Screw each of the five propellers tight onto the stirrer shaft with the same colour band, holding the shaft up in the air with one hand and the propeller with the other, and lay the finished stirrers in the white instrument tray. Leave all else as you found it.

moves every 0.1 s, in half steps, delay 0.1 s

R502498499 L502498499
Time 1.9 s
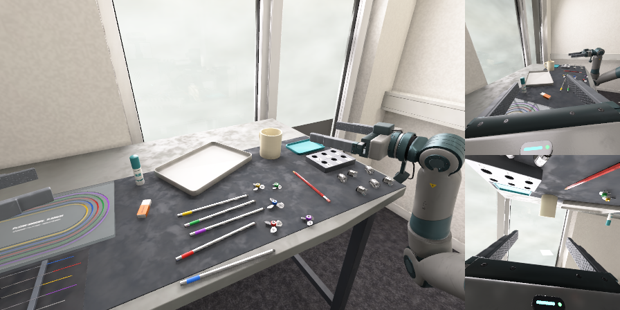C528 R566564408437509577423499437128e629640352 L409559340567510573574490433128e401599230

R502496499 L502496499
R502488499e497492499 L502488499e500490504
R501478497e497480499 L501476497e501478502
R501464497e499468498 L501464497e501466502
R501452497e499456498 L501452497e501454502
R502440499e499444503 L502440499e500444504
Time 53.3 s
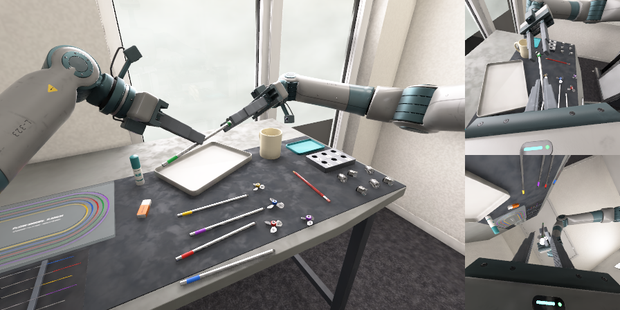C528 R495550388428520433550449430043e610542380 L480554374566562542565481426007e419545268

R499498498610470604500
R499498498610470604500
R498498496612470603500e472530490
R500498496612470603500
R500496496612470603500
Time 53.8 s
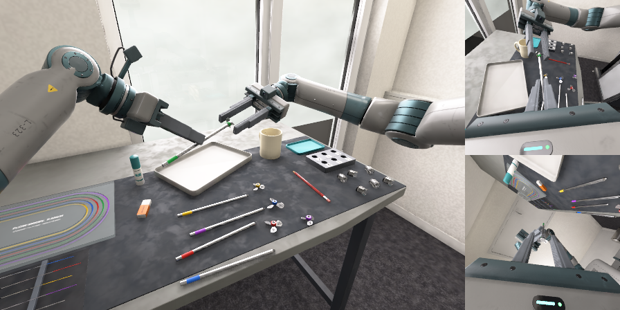C528 R495550388428519433566547441043e607550377 L480554374566562542565481426007e419545268

R503498496612470603500
R501498497593474586500
R501498497560482556500
hold
hold
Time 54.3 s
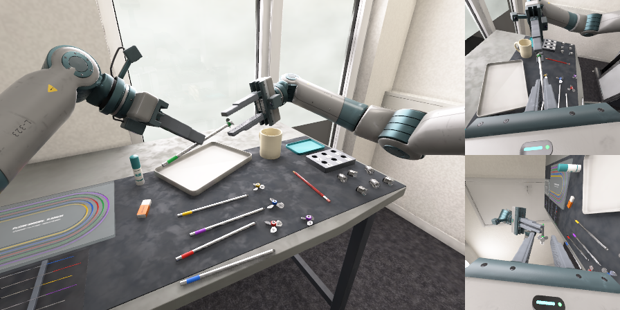C528 R495550388429519433523597502043e603555375 L480554374566562542565481426007e419545268

R500498496504500503500
hold
hold
hold
R499498498500500500477
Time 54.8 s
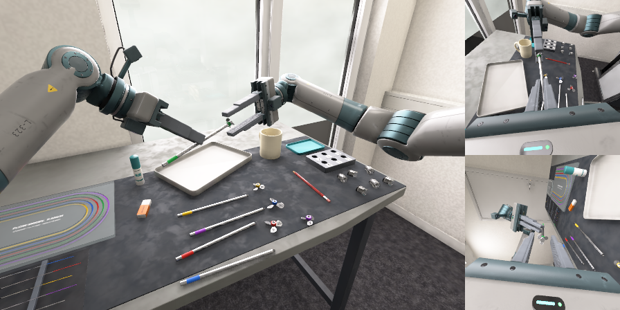C528 R495550388429519433519598507043e603555375 L480554374566562542565481426007e419545268

hold
hold
hold
R501496497484504484500
R501496497453512455500
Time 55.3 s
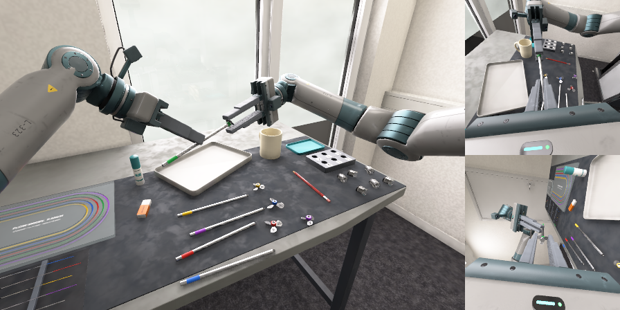C528 R495550388429519432519598507026e602555375 L480554374566562543565481427007e419545268

R501496497424520428500
R500498496405526411500
R501498497398528406500
R501498497396528402500e513466516
R501498497395528400500
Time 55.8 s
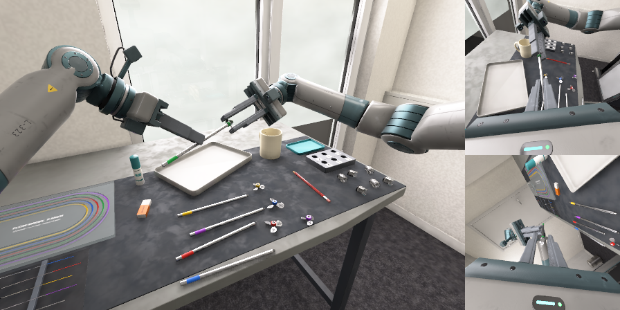C528 R495550388429519433560567455026e605552376 L480554374566562542565481426007e419545268

R501498497395528400500
R500498496395528400500
R500498496395528400500
R500498496393528401500
R500498496393526401500e502462512
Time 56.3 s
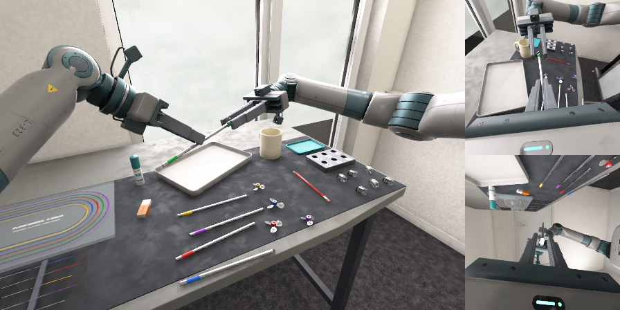C528 R495550388428519433563475426026e608545379 L480554374566562542565481427007e419545268

R500496496393526401500
R501496497395526400500
R501498497395528400500
R500498496395528400500
R500498496395528400500
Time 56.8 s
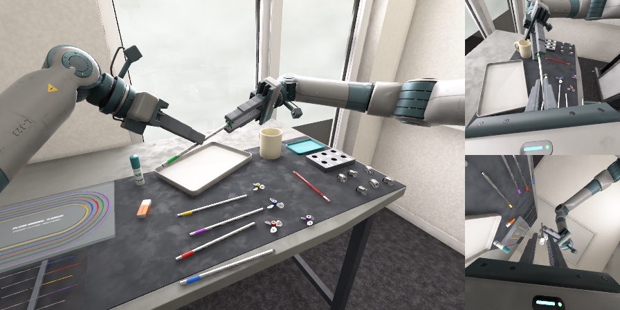C528 R495550388429519432508406466026e610538381 L480554374566562542565481426007e419545268

R500496496393528401500
R500496496393528401500e495458512
R500496496393528401500
R501496497395528400500
R501498497395526400500
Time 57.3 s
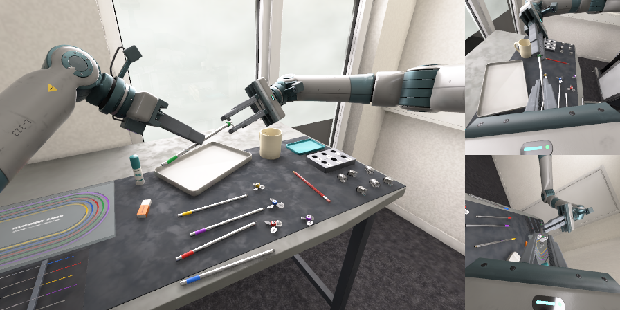C528 R495550388428518433446424537026e612530383 L480554374566562542565481426007e419545268

R501498497395526400500
R501498497395526400500
R500498496395526400500
R500498496395526400500
R500498496395526400500e482458508
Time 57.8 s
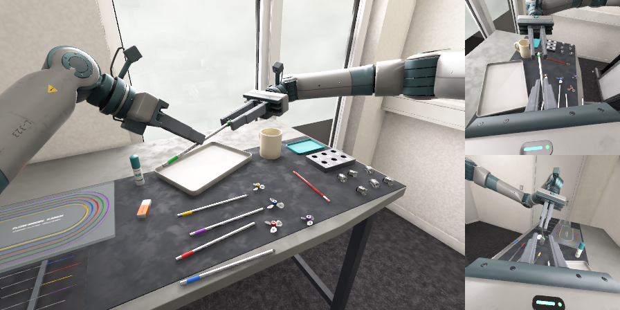C528 R495550388428518433434512574026e612522385 L480554374566562542565481427007e419545268

R500498496395526400500
R500496496411522417500
R500496496440514444500
hold
hold
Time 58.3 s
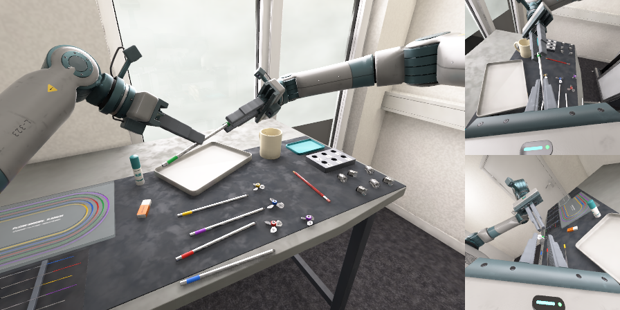C528 R495550388428519433471580553026e611515386 L479554374566562542565481427007e419545268

hold
hold
hold
R501496497500500500530
hold
R501498497
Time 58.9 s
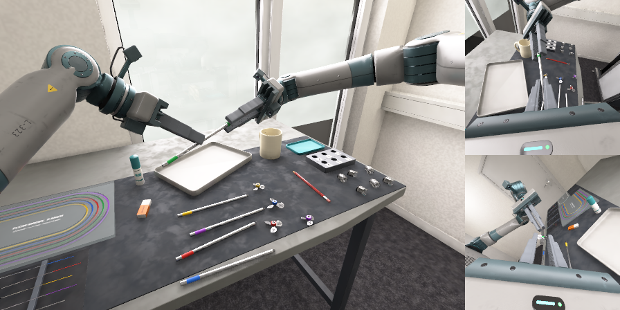C528 R495550388428519433474582551035e610514386 L480554374566562542565481427007e419545268

hold
R510496506 L496498493
R528490521 L487500484
R542486534 L478508489501498502500
R547484540 L469520506503494505500
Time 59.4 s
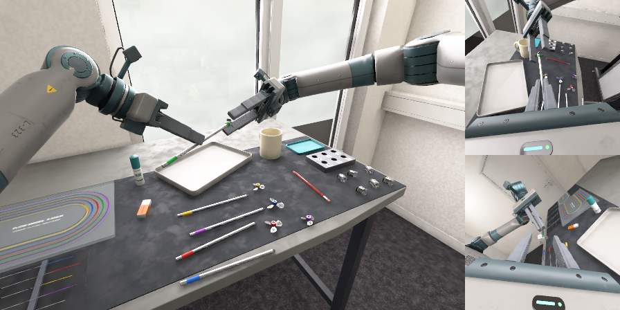C528 R496550389428519433474582551056e611514386 L479554373566562542565481426007e419546268

R539488533517494518500 L465534540507486512500
R525492520548486546500 L461546574508478518500
R511496508579478573500e493526499 L463552603509474525500
R504496500597474588500e495528498 L463552623508470527500
R503498496603472596500 L464552634509468529500
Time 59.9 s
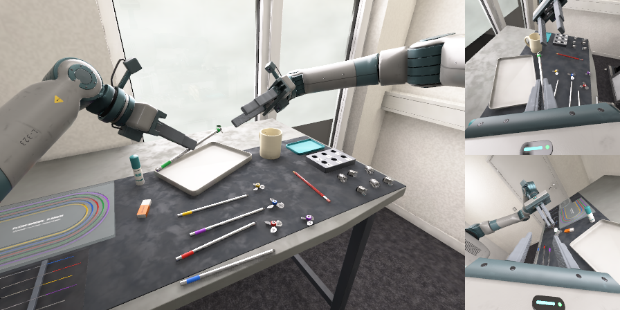C528 R502548396428519433457564563056e613516385 L472561382557565550573489432007e420546269

R501498497607472599500 L465554640510466531500
R501498497607472599500 L465556640509464534500
R499498498608472600500 L466558637508462535500
R500498496608472600500 L468562625507464533500
R500498496608472600500 L472566607507468528500
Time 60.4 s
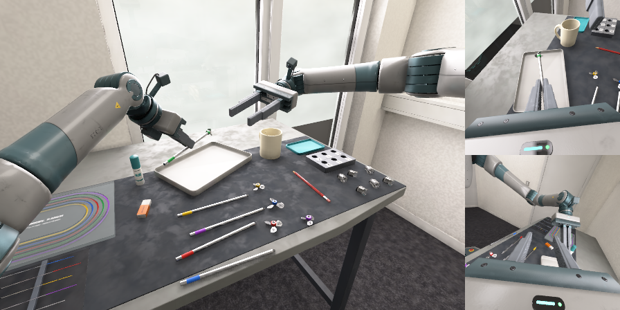C528 R503548396429519432430473566056e614522384 L466573409531572563586507449007e431542284

R500498496607472599500e491532496 L478566581505476522500
R498498496607472599500 L486562549503484514500
R498496496589476583500 L491548525
R498498496559484554500
R500496496
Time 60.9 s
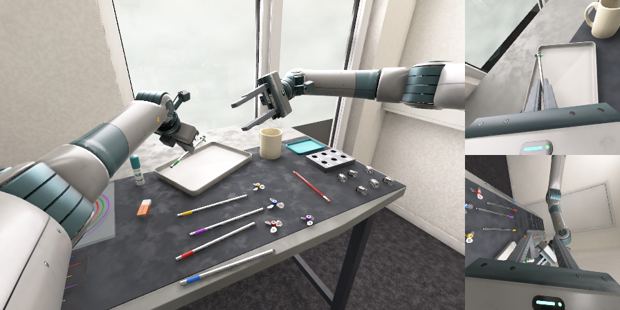C528 R503548396429520433466406509056e614529383 L462586425511573567591521463007e444542295

hold
hold
R501498497501500502500
hold
hold
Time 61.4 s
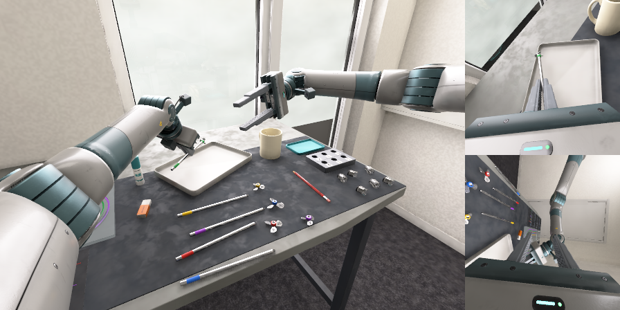C528 R503548396428520433477403496056e614530383 L461588426510573567591521464007e445542295

R498496496
hold
hold
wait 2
R500496496533490530500 L501516497
R500496496565482560500 L501534497
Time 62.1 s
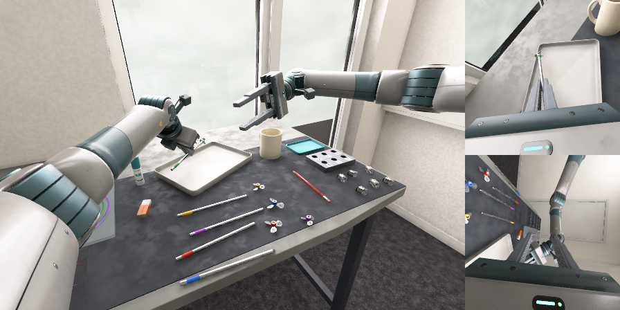C528 R503548396428520433478403495056e614530383 L461588426510573567591521464007e445542295

R498498496592476584500 L501546497501500502500
R500498496602472594500 L500544496
R500498496604472598500 L500536496
R500498496601472595500e482534492 L500526496
R498498496575480570500 L500514496
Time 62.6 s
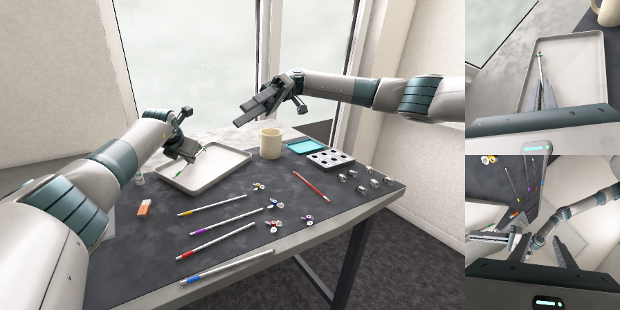C528 R503548396428520433535427441056e613536382 L461596426509573568591522464007e447546295

L498506496500500500511
hold
hold
R501496497
hold
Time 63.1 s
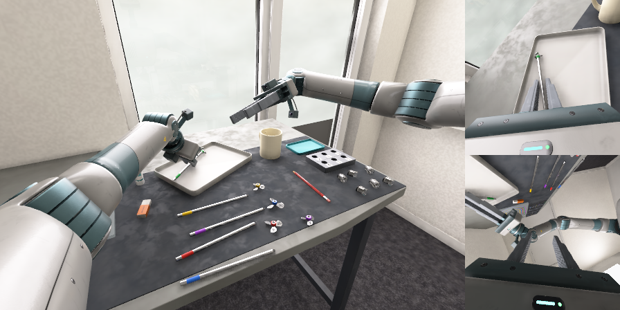C528 R502548396428520433554455429056e612539381 L461598426509573568591522464018e447547295

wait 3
R501498497
hold
hold
R519512480503500501500 L507478487499500498500
R540526464506500499500 L513460474500502496500
R568542444515502498500 L521444447497506490500
R588552431525504495470 L531442419495512487500
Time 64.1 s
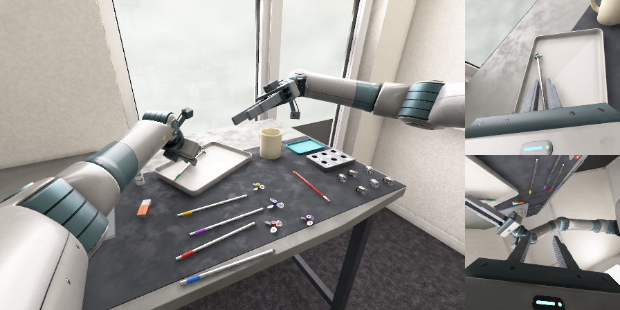C528 R505550394428520434554455428056e616539380 L462596425510573567591521464018e446546294

R602558423536506491500 L537450386489526481500
R607562420543508487500 L545460359487540477500e426520424
R607562420546508484500 L549470340486550478500
R602560421547510481500 L551476332486556478500
R597558424546510479500 L554478329489558483500
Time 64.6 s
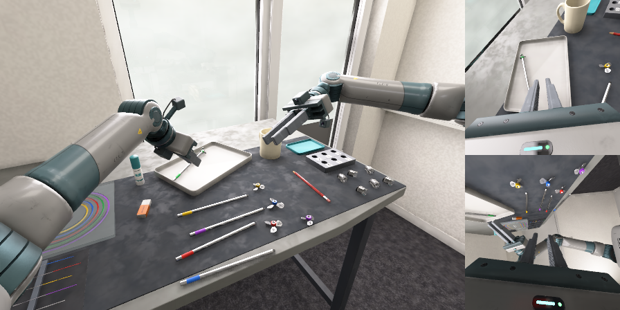C528 R523561381427539444548470417026e644537372 L469586404529575560585509448018e432549281

R594556425544510476500 L554480329491558487500
R587558427544510471500 L556484328492558490500
R580560426545510466500 L556486332493558495500
R569566430541510466500 L554494342494554501500
R554566436535508469500 L551504360494546506500
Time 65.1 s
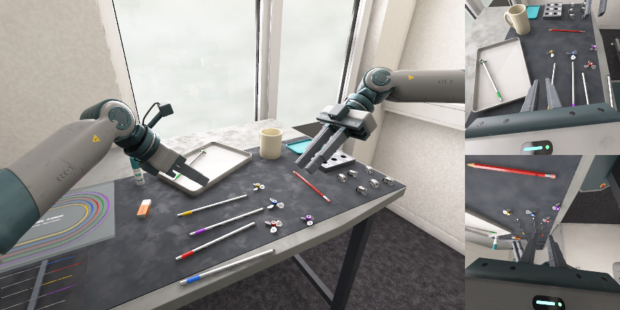C528 R542574367433565465538490408026e667525361 L479583372553575540561500420018e420552265

R535564451523506476500 L541516397497532506500
R516558464 L531526432498518505500
R506542478507502492500 L519522464
hold
L502504492
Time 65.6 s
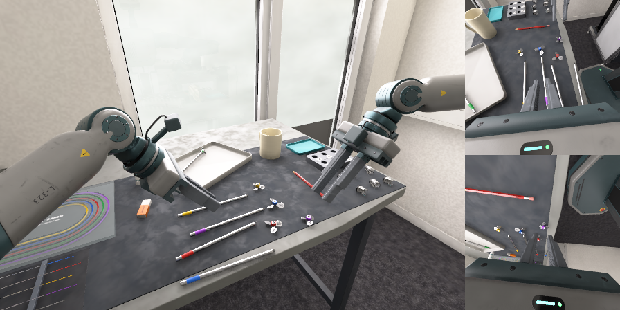C528 R549586358442579480533500406026e671523358 L487586353557577527543500410018e417553258

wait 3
R499498498
L501498497
hold
R498498501
hold
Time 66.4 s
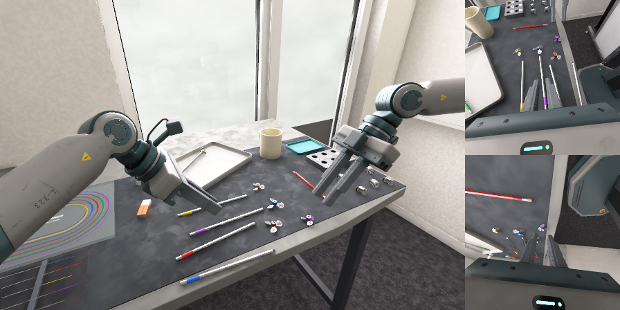C528 R549587357443580480533500406026e671523358 L488587352557578527543500410018e417554258

hold
hold
hold
R486510492e483510511 L515514506
R474522487e469520519 L530532513
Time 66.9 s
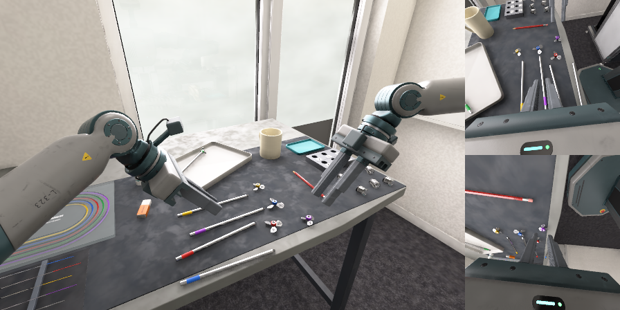C528 R549587357443580480533500406026e671523358 L488587352557578527543500410018e417554258

R464532484 L543546520
R464536484499500498500 L546550521501502502500
R469536485 L536548516
R475536488 L531544510501500502500
R484532491 L517536506
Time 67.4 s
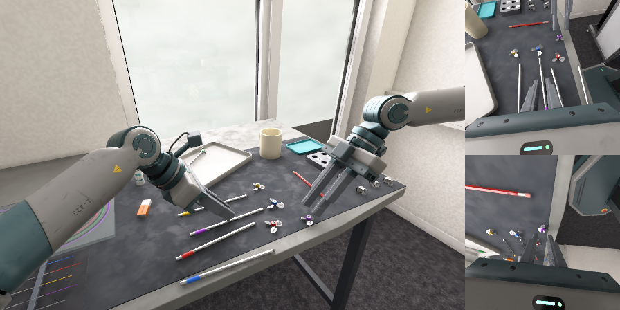C528 R542594355443580480533500406026e665528362 L495595356557578526542500409018e422558262

R489526492 L511526503
L506516499500500500500
hold
L501502497
hold
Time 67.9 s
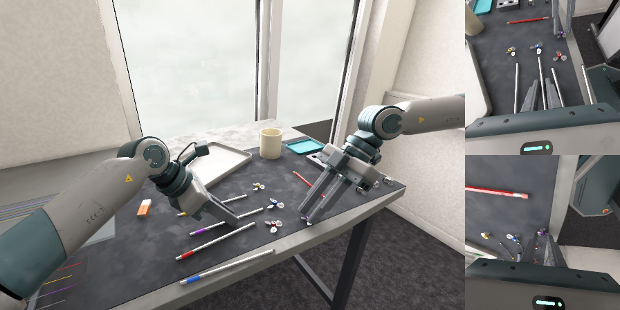C528 R541598354444580480533500406026e663532363 L497600357557578526542500409018e424561262

R499498498500500500474 L499498498500500500482
hold
hold
hold
R501498497
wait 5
R500498496
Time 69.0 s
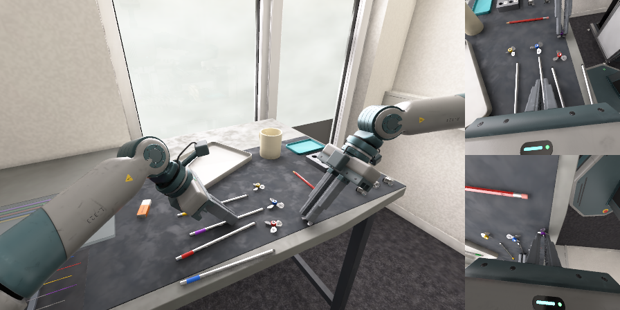C528 R541598354444580480533499406011e663532363 L497600357557578526542500409007e424561262

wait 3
R498478505 L500474500
R498456517503500501500 L502448504499498498500
R495434541509500500500 L508418510491492491500
R491426562514502497500 L512404514480486484500
R488430577520502496500 L517406518468478474500
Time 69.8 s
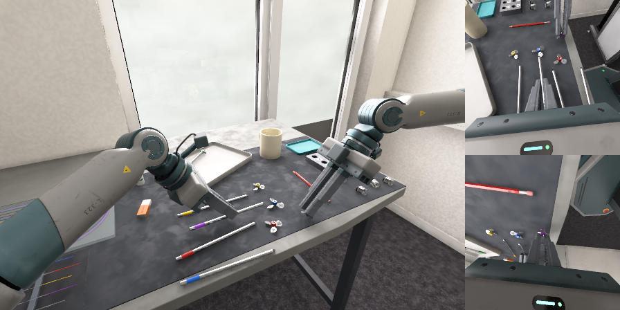C528 R540593357443580481533501406011e663530363 L497594358557578526543498410007e424558264

R485442581525502495500 L518416520462472468500
R484454579529504495500 L518428520457468464500
R484462575534504495500 L517436518455466463500
R484466570534504495500 L520440519454464462500
R484470570536504494500 L518444520455464463500
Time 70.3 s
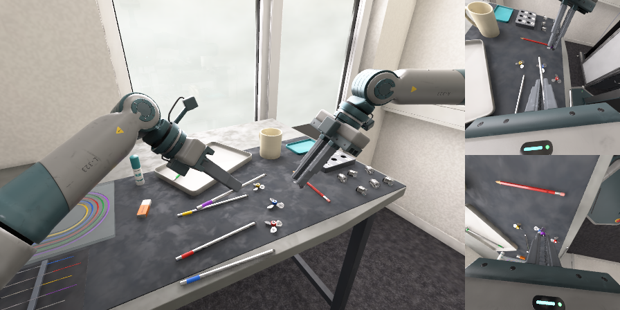C528 R538582372446584495532515406011e659527367 L501579362568571519555467423007e426553272

R482472571536504494500 L519448522455464463500
R480474571536504494500e464498522 L517448523455466463500
R479474569534504495500 L517448523454466462500
R478474567534504495500 L515450524454466462500
R476476564534504495500 L516452525454464462500
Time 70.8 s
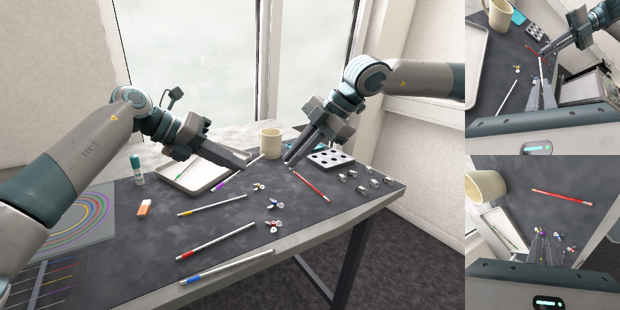C528 R534577386449584516531535412011e653526370 L504568367580557516557433453007e429552276

R477478561536504494500 L516452525454464462500
R475478557536504494500 L514456526455464463500
R473480554536504494500 L514456525455466463500e515520503
R472478549534504495500 L514458525455466463500
R473480547534504495500 L514460525454466462500
